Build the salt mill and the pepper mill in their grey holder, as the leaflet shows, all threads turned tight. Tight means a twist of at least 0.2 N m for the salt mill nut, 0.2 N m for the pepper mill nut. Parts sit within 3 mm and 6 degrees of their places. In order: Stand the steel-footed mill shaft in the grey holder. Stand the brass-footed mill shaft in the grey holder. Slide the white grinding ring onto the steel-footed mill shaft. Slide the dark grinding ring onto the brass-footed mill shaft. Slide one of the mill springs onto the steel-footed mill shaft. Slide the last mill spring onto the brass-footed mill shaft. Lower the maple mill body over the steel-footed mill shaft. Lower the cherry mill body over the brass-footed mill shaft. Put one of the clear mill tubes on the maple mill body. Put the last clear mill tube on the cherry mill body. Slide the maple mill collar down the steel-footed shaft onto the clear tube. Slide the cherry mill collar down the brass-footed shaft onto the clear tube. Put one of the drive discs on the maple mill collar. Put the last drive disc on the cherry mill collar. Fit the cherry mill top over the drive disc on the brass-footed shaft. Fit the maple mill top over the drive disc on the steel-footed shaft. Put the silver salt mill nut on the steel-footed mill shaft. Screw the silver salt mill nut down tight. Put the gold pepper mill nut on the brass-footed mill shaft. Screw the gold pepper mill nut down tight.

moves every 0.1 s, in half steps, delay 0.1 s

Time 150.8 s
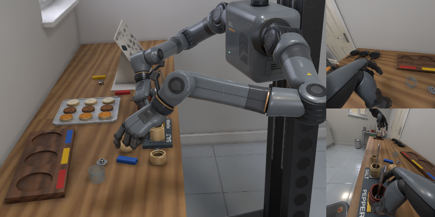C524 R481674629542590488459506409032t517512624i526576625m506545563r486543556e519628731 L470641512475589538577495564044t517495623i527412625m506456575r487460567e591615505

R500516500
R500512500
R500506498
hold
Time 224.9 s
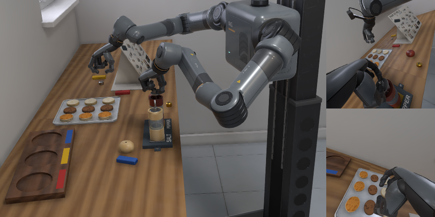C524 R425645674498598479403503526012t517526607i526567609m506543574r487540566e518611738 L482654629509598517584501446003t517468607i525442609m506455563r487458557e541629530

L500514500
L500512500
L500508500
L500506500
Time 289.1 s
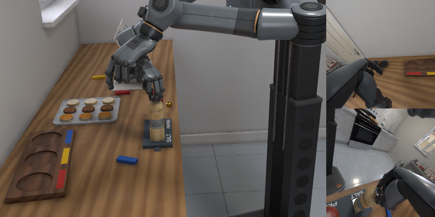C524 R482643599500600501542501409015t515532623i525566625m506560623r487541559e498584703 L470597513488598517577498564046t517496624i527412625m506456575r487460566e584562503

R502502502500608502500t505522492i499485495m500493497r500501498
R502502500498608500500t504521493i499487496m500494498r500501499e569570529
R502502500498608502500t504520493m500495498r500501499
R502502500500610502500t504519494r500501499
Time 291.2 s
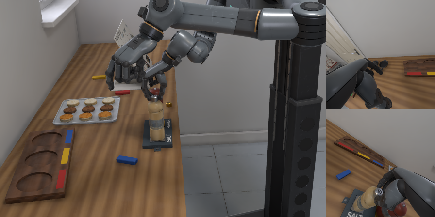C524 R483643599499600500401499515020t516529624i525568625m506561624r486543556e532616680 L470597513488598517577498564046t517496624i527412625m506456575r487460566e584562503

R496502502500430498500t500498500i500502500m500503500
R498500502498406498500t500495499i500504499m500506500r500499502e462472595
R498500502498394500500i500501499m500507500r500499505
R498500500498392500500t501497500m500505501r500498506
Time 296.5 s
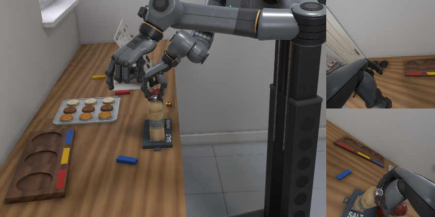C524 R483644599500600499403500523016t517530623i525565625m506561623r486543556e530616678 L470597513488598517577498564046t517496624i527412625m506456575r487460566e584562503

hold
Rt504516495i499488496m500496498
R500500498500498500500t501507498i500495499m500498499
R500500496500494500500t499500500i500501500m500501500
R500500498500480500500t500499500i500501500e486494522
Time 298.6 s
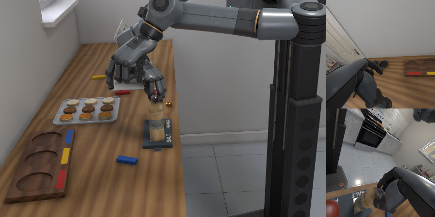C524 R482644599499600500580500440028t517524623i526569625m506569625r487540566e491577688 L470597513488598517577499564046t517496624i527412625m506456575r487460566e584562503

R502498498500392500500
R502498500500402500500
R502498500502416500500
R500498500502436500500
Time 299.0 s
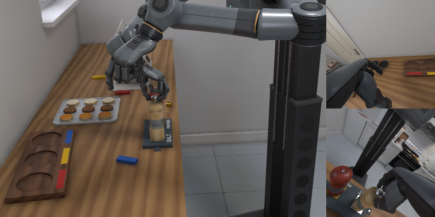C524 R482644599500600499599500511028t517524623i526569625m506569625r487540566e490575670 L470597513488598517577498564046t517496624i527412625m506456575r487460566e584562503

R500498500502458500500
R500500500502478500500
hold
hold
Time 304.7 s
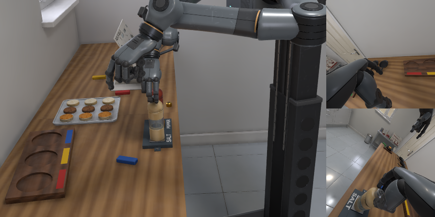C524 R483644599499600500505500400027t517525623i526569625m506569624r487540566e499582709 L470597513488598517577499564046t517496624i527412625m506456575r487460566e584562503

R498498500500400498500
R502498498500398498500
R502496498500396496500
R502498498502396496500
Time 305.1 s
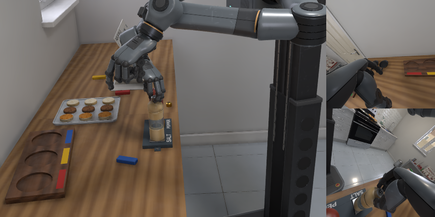C524 R482644599499600500571501430028t517525623i526569625m506569624r487540566e491575695 L470597513488598517577499564046t517496624i527412625m506456575r487460566e584562503

R502498498502396498500
R502500498502400498500
R502498500502412498500
R502498500500428500500
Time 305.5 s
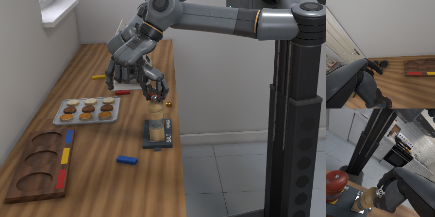C524 R482644599500600499600500495028t517525623i526569625m506569624r487540566e490574675 L470597513488598517577498564046t517496624i527412625m506456575r487460566e584562503

R502500502500450500500e501488454
R502500502502468500500
R500500502502484500500
hold
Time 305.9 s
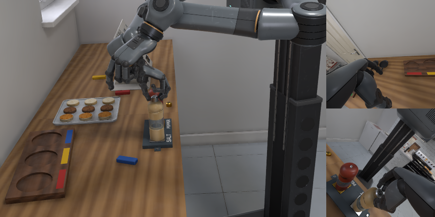C524 R482644599500600500598500522028t517525623i526569625m506569624r487540566e490572668 L470597513488598517577499564046t517496624i527412625m506456575r487460566e584562503

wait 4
R500500500
R500502500
hold
hold
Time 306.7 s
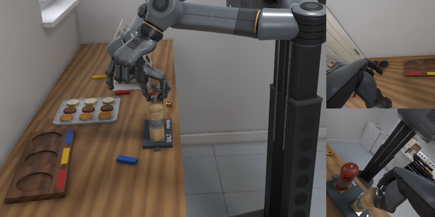C524 R482644599500600500598500522028t517525623i526569625m506569624r487540566e490573668 L470597513488598517577498564046t517496624i527412625m506456575r487460566e584562503

hold
R500500500500502500500t500504500i499494499m500496500
R498500498500504500500
R498500500500506500500t500504500i500495500m500496500
R500498500500510500500t500498500i500501500m500496500
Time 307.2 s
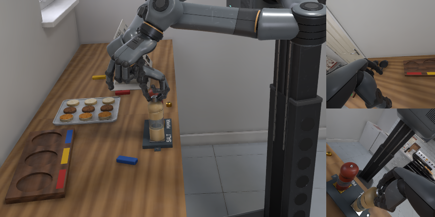C524 R482644599500600500598500519021t517528623i525565625m506565624r487540566e490573668 L470597513488598517577498564046t517496624i527412625m506456575r487460566e584562503

R500500500500524500500m500496500
R500500500500542502500t501505499i500496499m500499499
R500500500500568502500t502519495i499489498m500494497r500500498
R498500502500590500500t503528491i499485496m500490495r500500497e499508587
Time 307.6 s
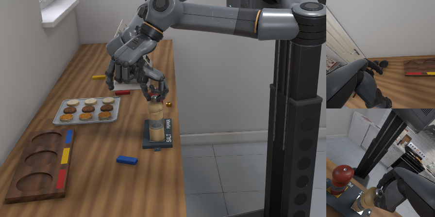C524 R482644599499600500599501487019t516528623i525565625m506563623r487540566e490575676 L470597513488598517577498564046t517496624i527412625m506456575r487460566e584562503

R500500504498598500500t503522493i499487496m500491497
R500500502498600500500t504524491i499485495m500490496r500500497
R500500502500602500500t505527489i499484494m500489495r500500497
R500502502500600500500t506530487i499482493m500487494
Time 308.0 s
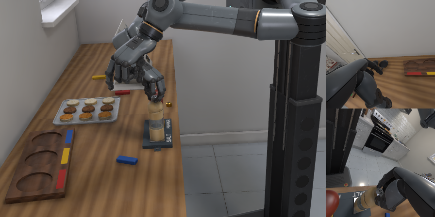C524 R482644599500600501564501424017t515530623i525565625m506562623r487540562e492576696 L470597513488598517577498564046t517496624i527412625m506456575r487460566e584562503

R502502500500598502500t506532487i498481493m500486494r500500497
R502502500498594502500
R502500500498592500500t506531487m500487494r500501497
R502500500498594500500t506529488i499483494m500488495
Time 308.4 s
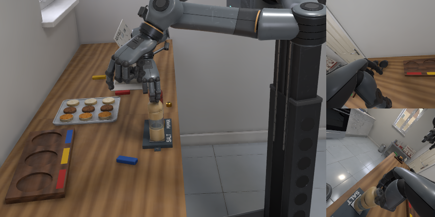C524 R482644599500600501499501400016t516530623i525564625m506562623r487541559e498580709 L470597513488598517577498564046t517496624i527412625m506456575r487460566e584562503

R502500498498598502500t506528489m500489495r500501498
R502500498500600502500t505527489i499484494r500501499
R502500500500602502500m500490495r500501499
R502500498500602502500t505526490r500501499
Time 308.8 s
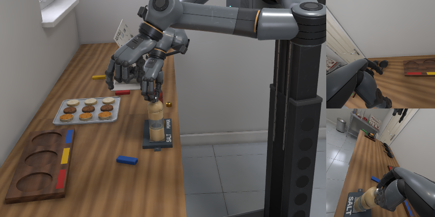C524 R483644599501600500433500426016t516530623i525564624m506562623r487542557e511598707 L470597513488598517577498564046t517496624i527412625m506456575r487460566e584562503

R500500498500602502500
R502500498502600502500
R502500500502592500500t506527489e535542412
R502500498502576500500
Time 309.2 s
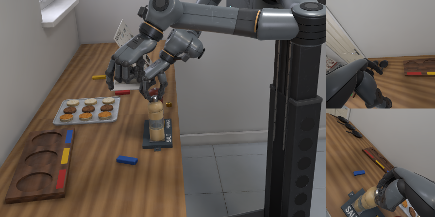C524 R483644599500600499401500489016t516530623i525565624m506562623r486543556e521611691 L470597513488598517577499564046t517496624i527412625m506456575r487460566e584562503

R502500498502556502500
R502500500502538502500t506528488i499482494m500489495
R502500502502520500500
Rt505528489
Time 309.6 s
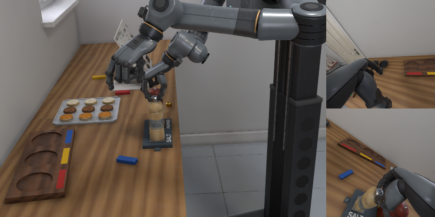C524 R483644599500600499402500519016t517531623i525565625m506562623r486543556e525613682 L470597513488598517577498564046t517496624i527412625m506456575r487460566e584562503

Rt504520493i499486495m500493497
Rt504519494i499486496
R500498498t503517495i499488496m500494498
Rt501508498i500494499m500497499
R500500500500496500500t500501500i500501500m500500499
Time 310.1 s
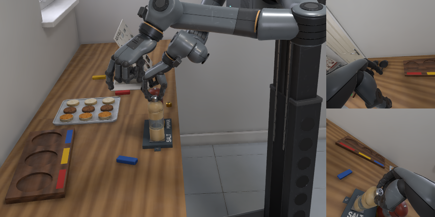C524 R483644599500600500402500519017t517530623i525565625m506562624r486543556e525613681 L470597513488598517577498564046t517496624i527412625m506456575r487460566e584562503

R500500502500482500500t500499500m500501500
R500500502500464500500i500502500m500502500e482488540
R498500502500438500500t500499500i500502500m500502500
R498500502500414500500t500497500i500503500m500504500
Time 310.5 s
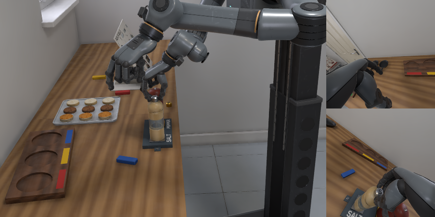C524 R483644599500600500400500500022t517528623i525568625m506564624r486543556e521611689 L470597513488598517577498564046t517496624i527412625m506456575r487460566e584562503

R498500502500400500500i500502500e460452593
R498500500500396500500t500498499
R498500500498396500500t500499500i500499500r500499504e449428572
R498500500498396498500m500501501r500499505
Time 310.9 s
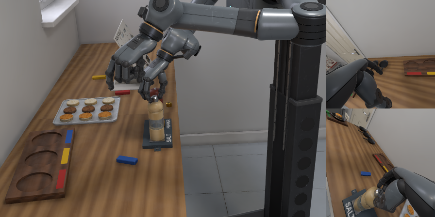C524 R483644599499600501426500433027t517525623i526570625m506567624r486543556e512599706 L470597513488598517577498564046t517496624i527412625m506456575r487460566e584562503

R498498500500396498500r500499505
R498498498500398498500m500501501r500499505
R498498498500402498500r500499505
R498498500500408498500r500499504
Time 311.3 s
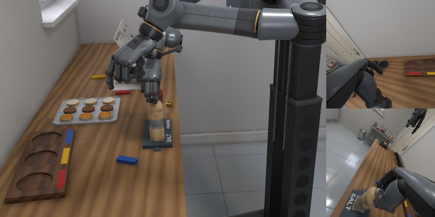C524 R483644599499600501492501400028t517525623i525569625m506569625r487541563e498579709 L470597513488598517577499564046t517496624i527412625m506456575r487460566e584562503

R498498500500408498500
R500498498500404498500r500500501
R500496496500400496500
R502496496500398496500
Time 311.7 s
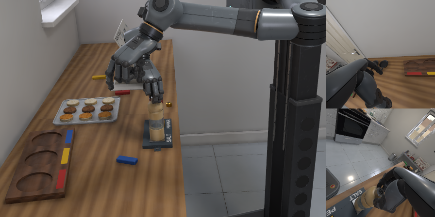C524 R482644599499600500558501418028t517525623i525569625m506569625r487540566e490572696 L470597513488598517577499564046t517496624i527412625m506456575r487460566e584562503

R502498496500396498500
R502500498500396498500
R502498498502400498500
R502498500502412500500
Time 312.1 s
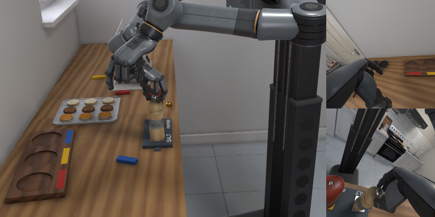C524 R482644599500600499599500489028t517525623i525569625m506569625r487540566e489573676 L470597513488598517577498564046t517496624i527412625m506456575r487460566e584562503

R502498500502430500500e505486437
R502498500502452500500
R500500502500470500500
R500500502500486500500
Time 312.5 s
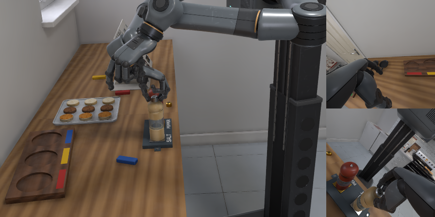C524 R482644599500600500597500526028t517525623i525569625m506569625r487540566e490571666 L470597513488598517577499564046t517496624i527412625m506456575r487460566e584562503

hold
hold
hold
R502500500500502502500t500503500i500495500m500496500
R502500500500504500500t500504500i499494500m500495500
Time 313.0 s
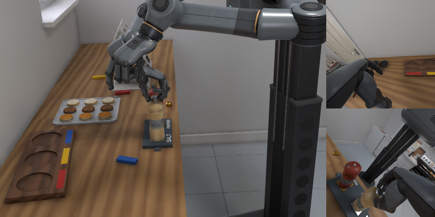C524 R482644599500600500596500530027t517525623i525569625m506569625r487540566e490571666 L470597513488598517577498564046t517496624i527412625m506456575r487460566e584562503

R500500500500508500500t500504501i499493500m500495500
R500500500500512500500t500499500i500497499
R500500500500524500500t501512496i499492497m500495497r500500499
R500502500500542500500t503525491i499486495m500490495r500500497
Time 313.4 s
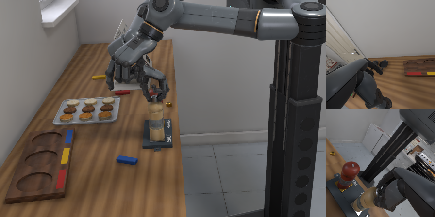C524 R482644599500600500597500522021t516526624i525565625m506563625r487540566e490572668 L470597513488598517577499564046t517496624i527412625m506456575r487460566e584562503

R498500502500570500500t505534486i499482493m500486493e492504559
R500500502500592500500i498481493r500500497
R500500502500600500500t505529489i499482494m500488495r500500497
R500500504500602500500t506532486i498480492m500487494
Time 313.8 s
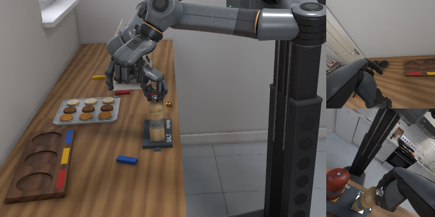C524 R482644599500600500594500467016t515530623i525564625m506561623r487541563e489573684 L469598513488598517577498564046t517496624i527412625m506456575r487460566e584562503

R500500502498604500500i498480493r500500497e512496597
R500500500500604502500t506531487i498481493m500488495
R502502502500598502500t506530488r500501497e524506578
R502502502498592500500t506528489i499482493m500489495e537536564
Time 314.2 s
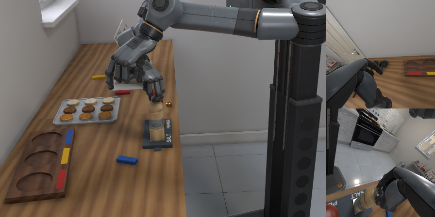C524 R482644599499600501545501411016t515530623i525564625m506561623r487541559e493573703 L470597513488598517577498564046t517496624i527412625m506456575r487460566e584562503

R502500502498592500500t506527490i499483494m500490496r500501498
R502500500500594500500t506526490m500491496r500501498e556572534
R502500498500598502500t505525491i499484495r500501499
R502500500500602502500
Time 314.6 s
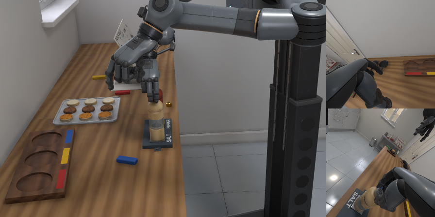C524 R482644599501600500479501402016t516530623i525564625m506561623r487542557e504587710 L469597513488598517577498564046t517496624i527412625m506456575r487460566e584562503

R502500500500604502500
R502500498500604502500t505524491
R502500498500606502500t505524492m500492497
R502500500502606502500e543560413
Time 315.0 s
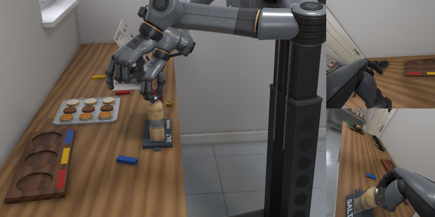C524 R483644599501600499417500444016t516530623i525564625m506561623r486542557e517605701 L470597513488598517577498564046t517496624i527412625m506456575r487460566e584562503

R504500500502596502500
R504500498502582502500
R502500498502562500500
R502500500502542500500
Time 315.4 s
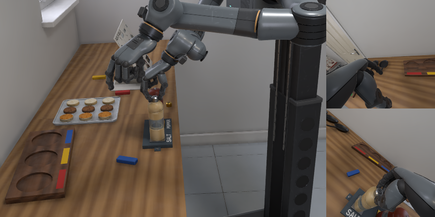C524 R483644599500600499400500507017t516530623i525564625m506561624r486542557e524613684 L470597513488598517577498564046t517496624i527412625m506456575r487460566e584562503

R502500502504524500500
R502500500502510500500t505523492i499484495e497500486
hold
Rt504516495i499488496m500496498
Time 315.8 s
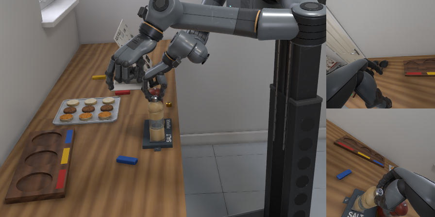C524 R483644599500600499402500522017t517530623i525565625m506561624r486542557e525613681 L470597513488598517577498564046t517496624i527412625m506456575r487460566e584562503

Rt503515495
Rt501508498i499494498m500498499
R500500500500496500500t499500500i500499500m500499500
R500500502500484500500t500499500i500501500m500501500
R500500502500468500500t500499500i500501500m500501500
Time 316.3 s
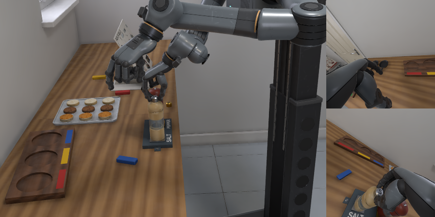C524 R483644599500600499402500519019t517528623i525566625m506561624r486542557e524613682 L470597513488598517577498564046t517496624i527412625m506456575r487460566e584562503

R500500500500444500500t500499500i500502500m500502500
R498500500500418500500t500498500i500502500m500503500e466468580
R498500500500404500500t500496500i500503499m500506500r500499504
R498498500500398500500t500497500m500507501r500498506
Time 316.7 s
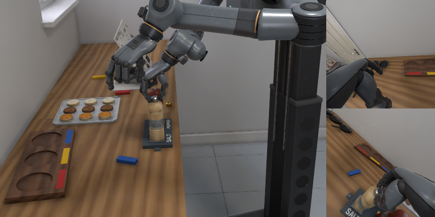C524 R483645599500600500404500472024t517527623i525569625m506565624r486542557e518607697 L470597513488598517577498564046t517496624i527412625m506456575r487460566e584562503

R498498500500396500500i500501500m500504501r500498507e452432576
R496500500498396498500i500499500r500499505
R498500498498398498500r500500504
R498498498498396498500
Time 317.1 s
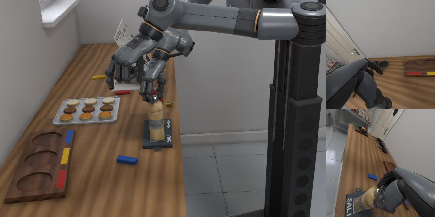C524 R483645599500600501451500413029t517524623i526570625m506570625r487540565e507592710 L470597513488598517577499564046t517496624i527412625m506456575r487460566e584562503

R498498498500398498500
R496498500500406498500
R496498498500412498500
R500498498500420498500
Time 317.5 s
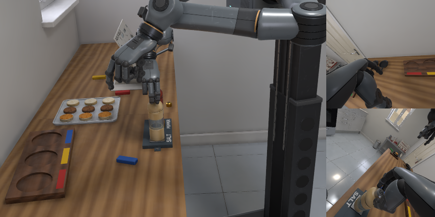C524 R482645599499600500520500402029t517524623i526569625m506570625r487540566e494574705 L470597513488598517577499564046t517496624i527412625m506456575r487460566e584562503

R502496498500432498500
R502496498500452498500
R502498498500470498500
R502500500500486500500
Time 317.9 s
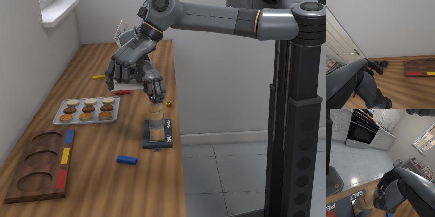C524 R482644599500600500560500420029t517524623i526569625m506570625r487540566e491573697 L470597513488598517577498564046t517496624i527412625m506456575r487460566e584562503

hold
hold
hold
R498500502500502500500t500503500i500496500m500496500
R496500504500504500500t500504500i500495500m500495500
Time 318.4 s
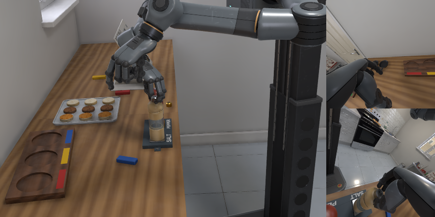C524 R482644599500600500563500422029t517524623i526569625m506569625r487540566e491573697 L470597513488598517577498564046t517496624i527412625m506456575r487460566e584562503

R496500504500508500500i500495500m500495500
R498500502500512500500t500503500m500495500
R500500502500524500500t500500501i500499500m500496500
R500500502500540500500t501509498i499494498m500496498r500500499
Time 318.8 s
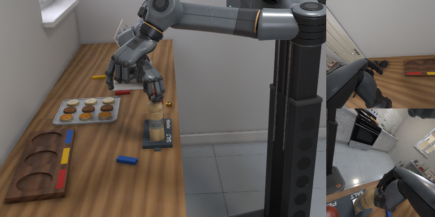C524 R482644599500600500556500417021t516527623i525566625m506563625r487540566e492573699 L470597513488598517577498564046t517496624i527412625m506456575r487460566e584562503

R500502502500562500500t503521493i499488496m500491495r500500497
R500502502500578502500t504533487i499483494m500486493
R502500502500586500500t504532486i499482494m500485493r500500497
R502498500498590500500t505533486i498481493m500484493r500500497
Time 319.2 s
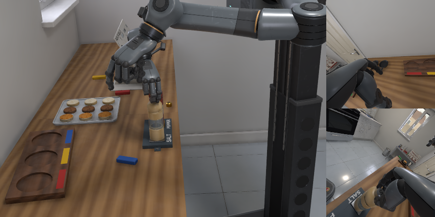C524 R482645599500600501511501401017t516530623i525564624m506562624r487541564e496576708 L470597513488598517577498564046t517496624i527412625m506456575r487460566e584562503

R500498500498592502500
R500498500500596502500t506532486r500500497
R500498500500600502500t506530487m500485493
R502498500500600502500t505529488i499482494m500486493r500501497
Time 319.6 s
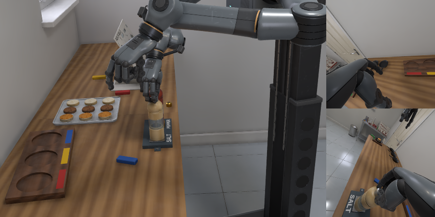C524 R483645599501600500446501416016t516530623i525564624m506562624r487541560e508594708 L470597513488598517577498564046t517496624i527412625m506456575r487460566e584562503

R502498500500600502500t505527489i499483494m500487494
R502498498500602502500r500501498
R502498498500594500500t504526490i499484494r500501499
R502498500502580500500t504525491i499484495m500488495r500501499e528536421
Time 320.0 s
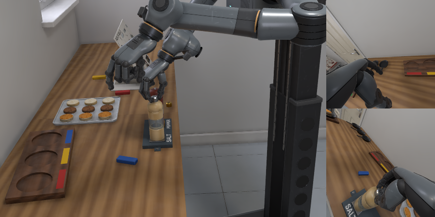C524 R483645599500600499403500474017t516530623i525564625m506562624r487542557e518608694 L470597513488598517577498564046t517496624i527412625m506456575r487460566e584562503

R502498500502560500500
R502498500502540500500t504524491i499485495
R502498502502524500500t504521493i499486496m500490496
Rt503516495i499489497m500493497
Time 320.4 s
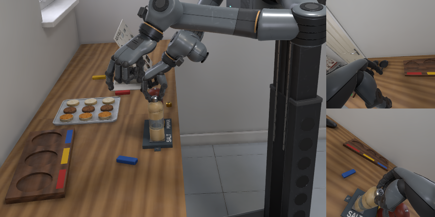C524 R483645599500600499401500514017t516530623i525564625m506562624r486543557e522612684 L470597513488598517577498564046t517496624i527412625m506456575r487460566e584562503

hold
Rt503516495
hold
R502498500500498500500t501508498i500494499m500496499
